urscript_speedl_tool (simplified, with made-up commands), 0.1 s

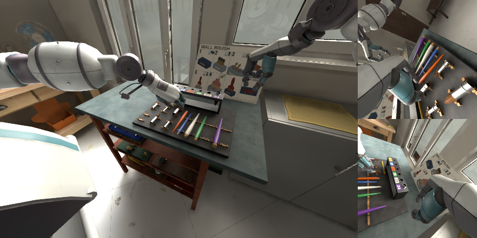R 294 202 461, -1 100 0, -34 0 94, 13, tips 22 34 153, 23 81 155, 8 55 93. L -15 320 477, 26 85 46, -91 6 40, 15, tips 21 -33 153, 23 -83 154, 9 -55 93. Camera 388, 0 64 77, 100 0 0

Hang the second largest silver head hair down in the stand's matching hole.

right: speedl(in_tool([0.000, 0.000, 0.000, 0.00, 0.00, 0.00]), a=5)
right: rq_move(227)
right: set_thumb([0.000, 0.000, 0.000])
right: set_index([0.000, 0.000, 0.000])
right: set_middle([0.000, 0.000, 0.000])
left: speedl(in_tool([0.000, 0.000, 0.000, 0.00, 0.00, 0.00]), a=5)
left: rq_move(222)
left: set_thumb([0.000, 0.000, 0.000])
left: set_index([0.000, 0.000, 0.000])
left: set_middle([0.000, 0.000, 0.000])
